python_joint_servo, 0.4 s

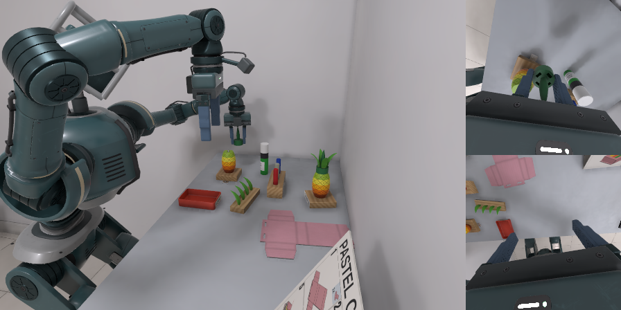R joints 147 24 -115 85 -40 98 -126, 403 -107 358, 0 0 -100, 0 -100 0, 110. L joints 58 77 -39 98 85 -110 113, 405 468 139, 2 1 -100, 99 10 2, 39. Torso joints 255. Base. Camera 527 -745 535, -11 93 -35, 99 11 -3
right.servo_j([2.560, 0.412, -1.999, 1.485, -0.701, 1.712, -2.206])
right.gripper.move(0.110)
left.servo_j([1.014, 1.352, -0.673, 1.713, 1.485, -1.915, 1.966])
left.gripper.move(0.039)
torso.move(0.255)
base.move(0.000, 0.000, 0.000)

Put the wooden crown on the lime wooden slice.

left.servo_j([1.012, 1.364, -0.634, 1.937, 1.586, -1.958, 2.587])
left.gripper.move(0.031)
